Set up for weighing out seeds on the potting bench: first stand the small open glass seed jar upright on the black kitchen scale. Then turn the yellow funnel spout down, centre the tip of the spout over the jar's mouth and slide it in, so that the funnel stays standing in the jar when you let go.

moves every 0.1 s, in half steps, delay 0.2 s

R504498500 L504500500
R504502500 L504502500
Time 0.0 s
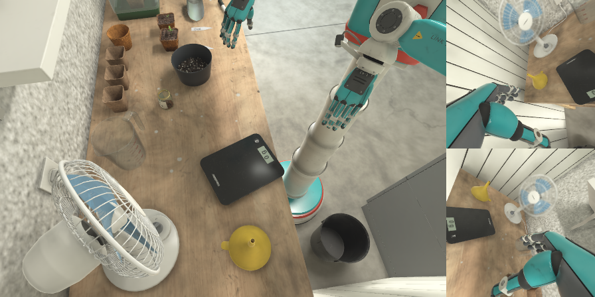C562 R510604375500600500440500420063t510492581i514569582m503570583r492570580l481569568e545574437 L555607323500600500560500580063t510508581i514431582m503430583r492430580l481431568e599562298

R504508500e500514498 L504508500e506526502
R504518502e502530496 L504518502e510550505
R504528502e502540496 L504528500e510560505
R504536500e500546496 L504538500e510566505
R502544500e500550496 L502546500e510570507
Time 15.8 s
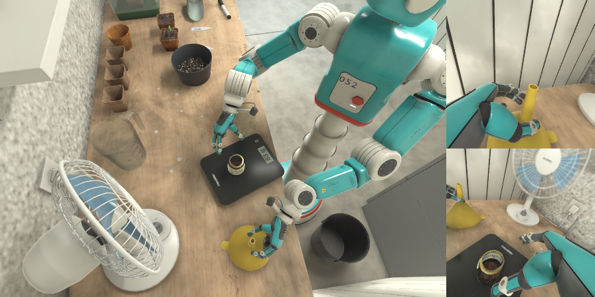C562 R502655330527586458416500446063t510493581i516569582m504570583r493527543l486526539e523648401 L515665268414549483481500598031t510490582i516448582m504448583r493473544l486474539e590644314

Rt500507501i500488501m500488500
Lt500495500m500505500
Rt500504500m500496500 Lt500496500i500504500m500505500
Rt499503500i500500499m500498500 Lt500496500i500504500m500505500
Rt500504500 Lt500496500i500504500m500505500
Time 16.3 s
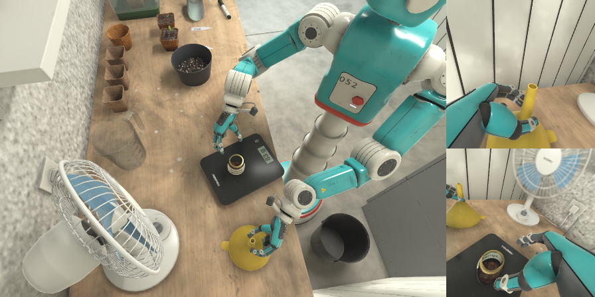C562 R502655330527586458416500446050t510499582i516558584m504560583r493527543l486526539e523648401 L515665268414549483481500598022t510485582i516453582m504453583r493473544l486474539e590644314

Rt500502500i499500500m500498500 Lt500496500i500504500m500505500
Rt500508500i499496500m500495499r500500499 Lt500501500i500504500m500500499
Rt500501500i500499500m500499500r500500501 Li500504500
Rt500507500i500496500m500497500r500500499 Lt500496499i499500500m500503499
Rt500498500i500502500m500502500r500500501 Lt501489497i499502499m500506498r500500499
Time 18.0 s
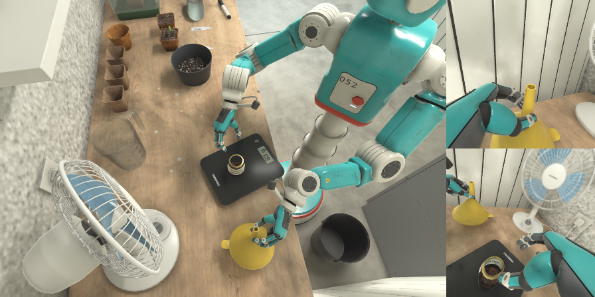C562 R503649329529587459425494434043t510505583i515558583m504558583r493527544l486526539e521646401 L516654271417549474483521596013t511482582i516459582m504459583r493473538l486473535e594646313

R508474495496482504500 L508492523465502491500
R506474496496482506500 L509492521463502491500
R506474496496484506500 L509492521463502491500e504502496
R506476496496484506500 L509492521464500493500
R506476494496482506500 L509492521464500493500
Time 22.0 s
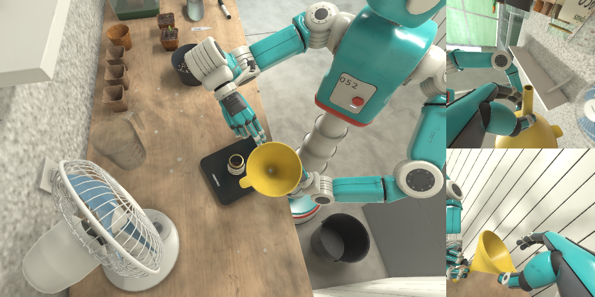C562 R514609312537590477535464413043t510505583i515558583m504558583r493527544l486526539e510621368 L527645307417455466521532407013t510482582i516459582m504459583r494472537l485473534e608641301

L504496502
L506494504
hold
hold
hold
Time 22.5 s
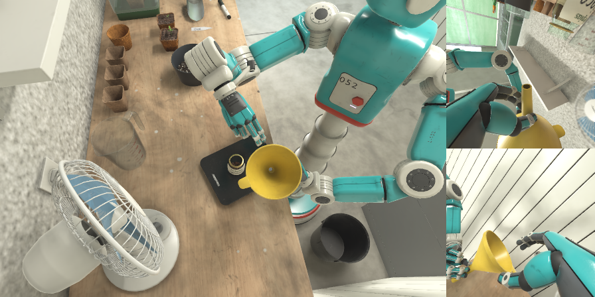C562 R514609312537590477535464413043t510505583i515558583m504558583r493527544l486526539e510621368 L528644307417455466520532407013t511482582i516459582m503459583r494472537l485473534e608641301

R510522495510500499500t500503500i500496500m500495500 Lt498489497m500507497
R517544491518500497500
R521552491516500499500i500496500m500495500
R521548493508498499500t500503500i500495500m500496500
R518540497
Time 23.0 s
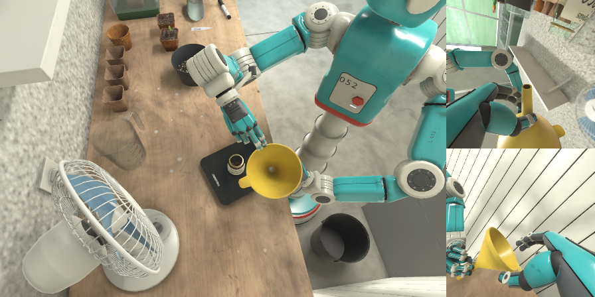C562 R516615311538591485534471411037t510507583i515554583m504553583r493527544l486526539e511624368 L528644307417456466521532407013t511482582i516459582m503459583r494472537l485473534e608641301

R516532499502500500500t500503500
R512518501t500501500m500499500
Rt500507499i500496499m500496499r500500499
Rt500502500i500499500m500499500
R502498502i500501500m500501500r500499500
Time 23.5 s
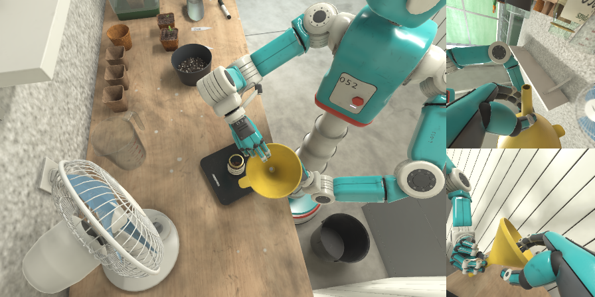C562 R519624310538592488535473410030t510510583i515550583m504550583r493527544l486526539e513628369 L528644307417455466521532407013t510482582i516459582m503459583r494472537l485473534e608641301

Rt500505500i500496500m500496500r500500501
Rm500495500
Rt500506500i500495500m500495500
Rt500505500i500496500m500495500
Rt500504500i500496500m500495500
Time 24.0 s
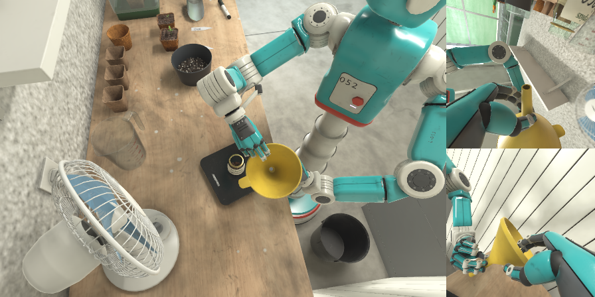C562 R519624310538592488535473410018t510517582i515545583m504545583r493526544l486526539e513628369 L528644307417455466521532407013t510482582i516459582m503459583r494472537l485473534e608641301

Rt500505500i500495500m500495500
Rt500505500i500495500m500495500
Rt500506500i500495500m500495500
Rt500506500i500495500m500495500
Ri500495500
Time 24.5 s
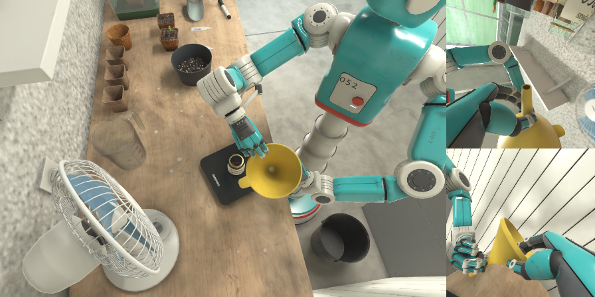C562 R519624310538592488535473410003t510525583i516537583m504537583r493527544l486526539e513628369 L528644307417455466521532407012t510482582i516459582m503459583r494472537l485473534e608641301

Rt500507497i500498499m500497498r500500499
Rt501512495i499496498m499495497r500500498l500500499
Rt501513494i498496497l501500498
Rt501512495i499499498m499496498r500500498
Ri499498498r500500498
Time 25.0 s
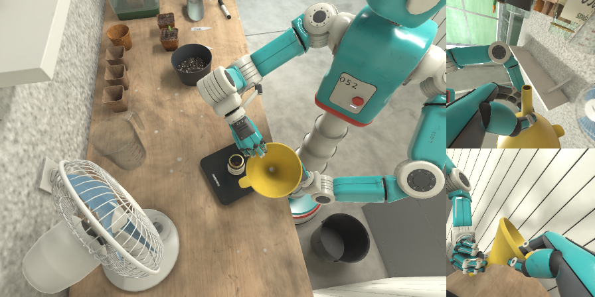C562 R519624310538592488535473410000t510526582i515534583m504535583r493527543l486526538e513628369 L528644307417455466521532407013t510482582i516459582m503459583r494472537l485473534e608641301

Rt502510496r500500498l500500498
Rt501509497i499495498m500495497r500500498
Lt499492498i499502500m500506497
Lt500497499i500501500m500502499
Rt501510496r500500498l500501499 Lt500501500i500499500m500499500
Lt500503500i500497500m500497500
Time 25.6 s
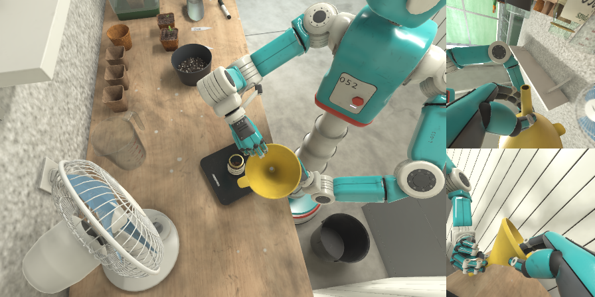C562 R519624310538592488535473410000t510526582i515536582m504536583r494526540l486526536e513628369 L528644307417455466520532407013t510482582i516459582m503459583r494472537l485473534e608641301

Rt501511496r500501499 Lt500505500i500495500m500495500
Rr500501499l500501499 Lt499513500i500487500m500486500r500500501l500500501
Lt499510500r500502503l501501504
Lt500506500m501492500r500501504l500501502
Lr500501502
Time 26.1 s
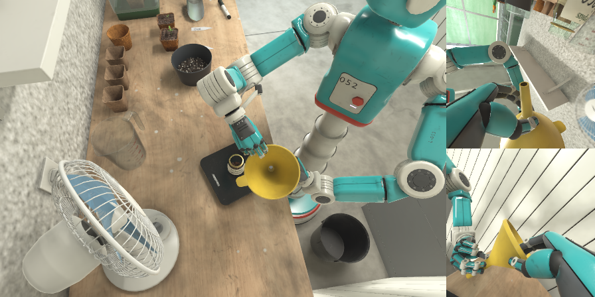C562 R519624310538592488535473410000t510527582i515536583m504536582r494527538l486527534e513628369 L528644307417455466520532407026t510488582i516452583m503452583r494472537l485473534e608641301

Li499499500r500500501l500501502
Lr500500503l501500503
Ll501500503
Lr500500501
Lr500500501
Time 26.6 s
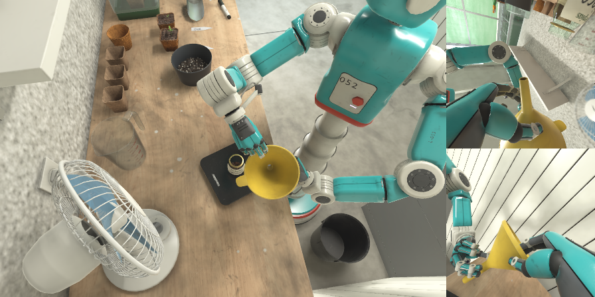C562 R519624310538592488535473410000t510527582i515536583m504536582r494527537l486528534e513628369 L528644307417455466521532407040t510494582i515444583m504444583r494473542l486474538e608641301

L506500502
L514502505
L523504510
L531506512500500502500
L537506511
L542502503506500502500
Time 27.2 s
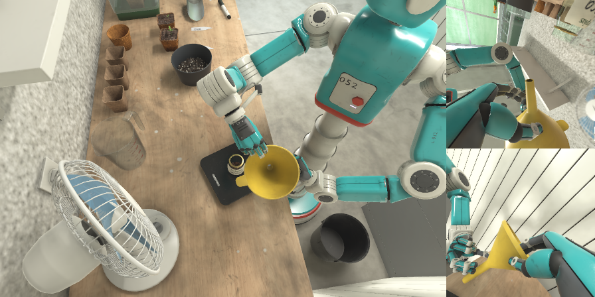C562 R519624310538592488535473410000t510527582i515536583m504536582r494527537l486528534e513628369 L531645309417455466520532407040t510494582i515444583m504444583r494473544l486474540e612641300

R502500504498500500500 L543494491512500505500
R491506519488500501500 L541490483516500505500
R477512537478500502500 L538488479518500505500
R466516550472502504500 L534486476520500505500
R462520555468502504500 L532484476518498505500
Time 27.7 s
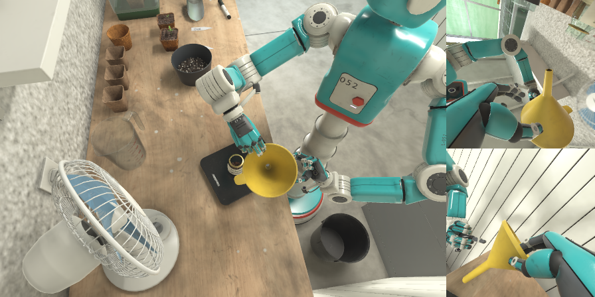C562 R517625312538591482535468412000t510527582i515536583m504536582r494527537l486528534e512630371 L541645306418456462520541411040t510494582i515444583m504444583r494473544l486474540e619641299

R462520557468500504500 L532486476518498505500
R462520555468500504500 L530488478516500505500
R464520552470500504500 L525488480514500505500
R466520550472502502500 L523490484512500505500
R471516542474502502500 L521490485512500503500
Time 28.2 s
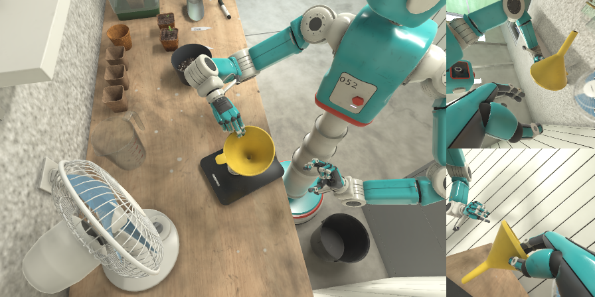C562 R507630326534583456536445424000t510527582i515536583m504536582r494527537l486528534e513638387 L549641299420460455518555419040t510494582i515444583m504444583r494473544l486474540e626639298

R478512535480500503500 L517492487510500503500
R489506519488500501500 L511494493
R499502508 L506498498
hold
hold
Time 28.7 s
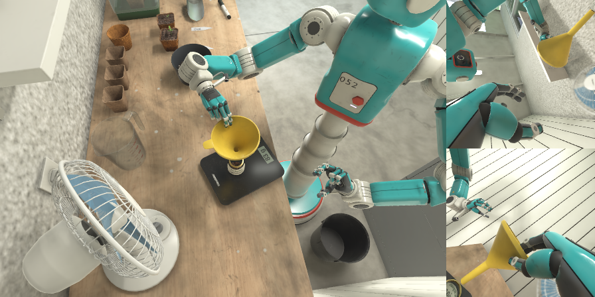C562 R500633334532574441536433435000t510527582i515536583m504536582r494527537l486528534e517643394 L552640296421462452517562423040t510494582i515444583m504444583r494473544l486474540e629638298

R507514509494502506500
R511530515487504509500
R509540513489502507500
R506544504t500510496r500501499
R504544500
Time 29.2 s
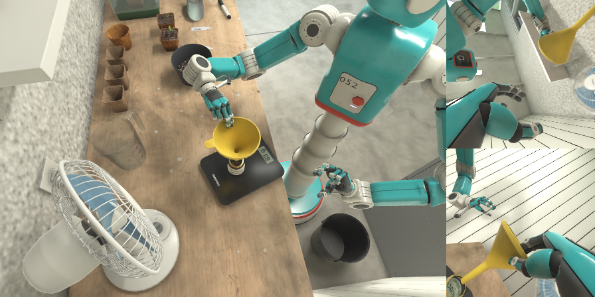C562 R502639336528572437538431438000t510527582i515536583m504536582r494527537l486528534e521647396 L552640296421462452517562423040t510494582i515444583m504444583r494473544l486474540e629638298

R502542500
R502536502
R504528502
R504520502
R504516500
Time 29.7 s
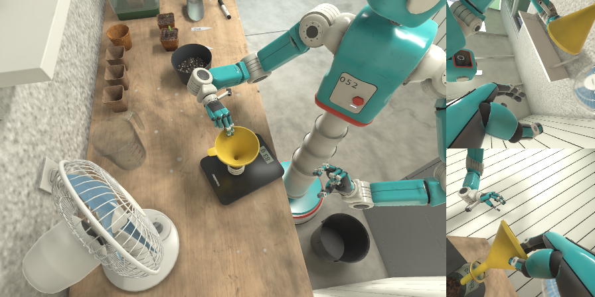C562 R502649336528572436538431439000t510527582i515536583m504536582r494528537l486528534e524650396 L552640296421462452517562423040t510494582i515444583m504444583r494473544l486474540e629638298

R502508500
hold
hold
hold
Rt500505498i500497499m500497499
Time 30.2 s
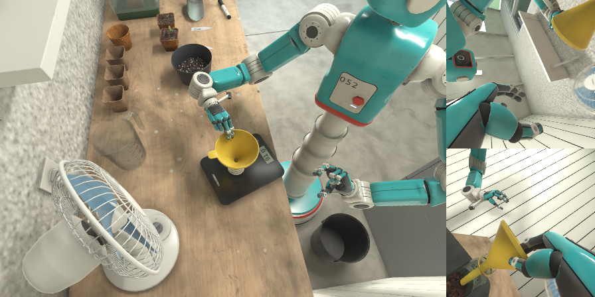C562 R502652336528572437538431439000t510527582i515536583m504536582r494528537l486528534e525651396 L552640296421462452517562423040t510494582i515444583m504444583r494473544l486474540e629638298

Rt499500500i500499500m500499500
Rt500498500i500502500m500502500
Rt500496500i500504500m500504500
Rt500489500i501511500m500511500r500500501l500500501
Rt500484500i500515500m500515500r500499504l500499503
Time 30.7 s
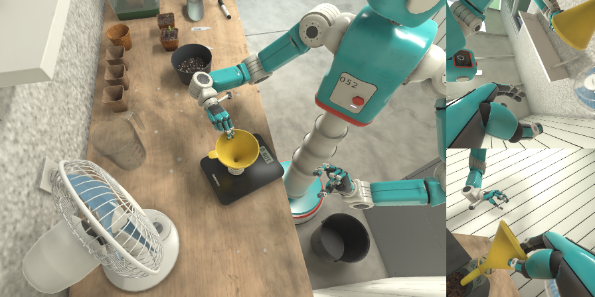C562 R502652336528572437538431439004t509524582i515538583m504538583r494528537l486528534e525651396 L552640296421462452517562423040t510494582i515444583m504444583r494473544l486474540e629638298

Rr500499503l500499502
Rl500498503
Ri500502500r500499503l501499503
Rr500499504
Rr500500501l500500501
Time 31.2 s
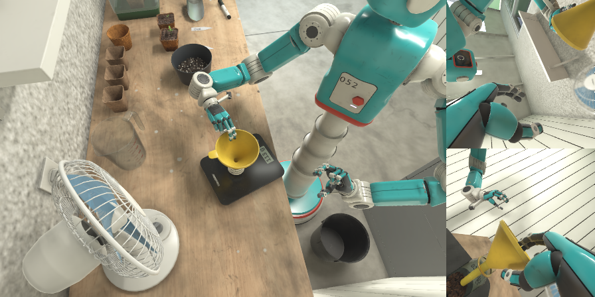C562 R502652336528572436538431439034t509509582i515553583m504553583r494527541l486526538e525651396 L552640296421462452517562423040t510494582i515444583m504444583r494473544l486474540e629638298

Rr500500501l500500501
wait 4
R501492508
R495480520
R488466531
R485456541
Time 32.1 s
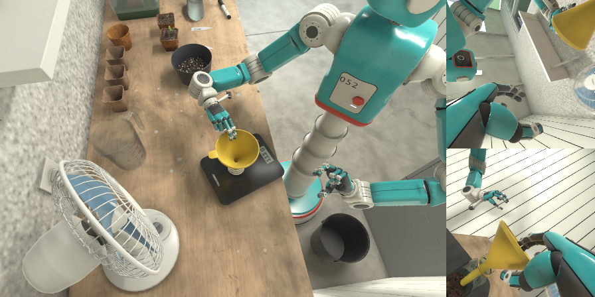C562 R501651337528572437538431439035t509508582i515553583m504553583r494526543l486526539e524650397 L552640296421462452517562423040t510494582i515444583m504444583r494473544l486474540e629638298

R483448549
R478446557
R478446559
R480452555
R487464539
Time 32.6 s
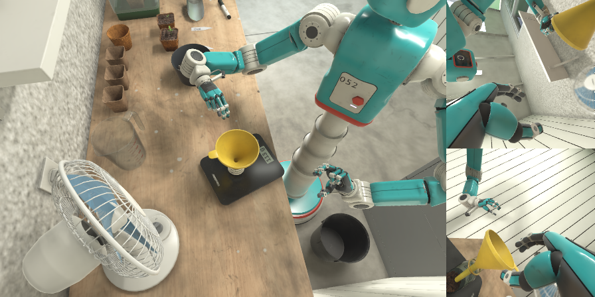C562 R496638349528572436539431439035t509508582i515553583m504553583r494526543l486526539e520644403 L552640296421462452517562423040t510494582i515444583m504444583r494473544l486474540e629638298

R497482518
hold
hold
hold
hold
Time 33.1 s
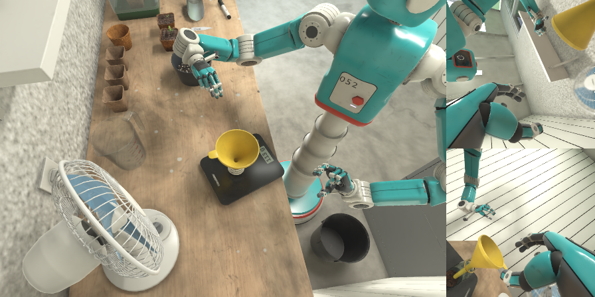C562 R493632356528572436538431439035t509508582i515553583m504553583r494526543l486526539e518641405 L552640296421462452517562423040t510494582i515444583m504444583r494473544l486474540e629638298

hold
hold
hold
hold
hold
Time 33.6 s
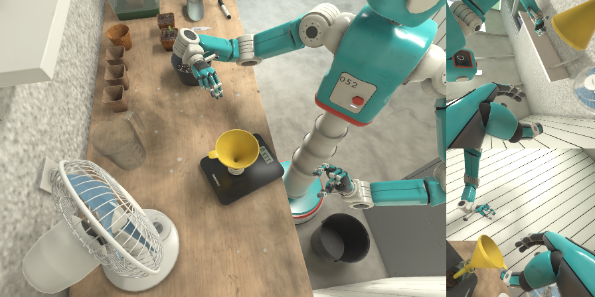C562 R493632356528572436538431439035t509508582i515553583m504553583r494526543l486526539e518641405 L552640296421462452517562423040t510494582i515444583m504444583r494473544l486474540e629638298

hold
hold
hold
hold
hold
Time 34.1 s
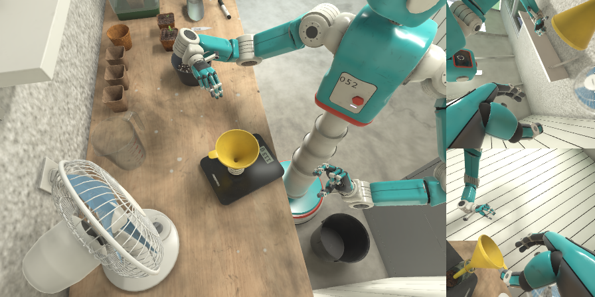C562 R493632356528572436538431439035t509508582i515553583m504553583r494526543l486526539e518641405 L552640296421462452517562423040t510494582i515444583m504444583r494473544l486474540e629638298

done
